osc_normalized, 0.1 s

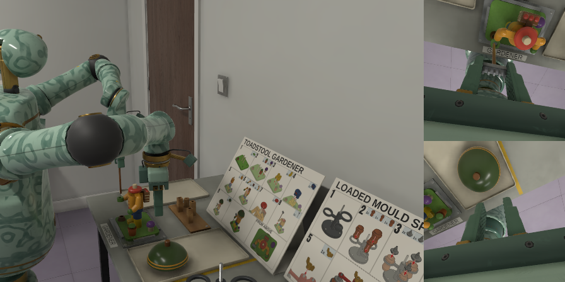R 410 -255 197, 0 0 -100, -18 -98 0, 27. L 363 62 221, 1 0 -100, 9 -100 0, 33. Base. Camera 194 -1164 654, 35 89 -29, 93 -37 1

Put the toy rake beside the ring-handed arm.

[0.000, 0.000, 0.000, 0.000, 0.000, 0.000, 0.51, -0.002, -0.002, -0.018, 0.000, 0.000, 0.000, 1.00, 0.000, 0.000, 0.000]
